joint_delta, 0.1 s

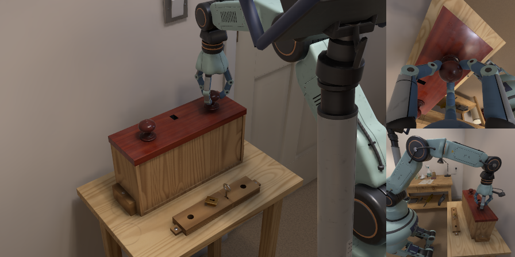R joints 7 29 68 1 71 168, 568 -72 977, 1 0 -100, -100 -8 -1, 39, tips 0 -27 145, 24 14 146, -24 14 145. Torso joints 193. Base. Camera -321 671 1673, 65 -49 -58, -61 -79 -1

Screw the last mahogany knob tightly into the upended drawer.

R500503495501505491485t500515494i482489491m517489491
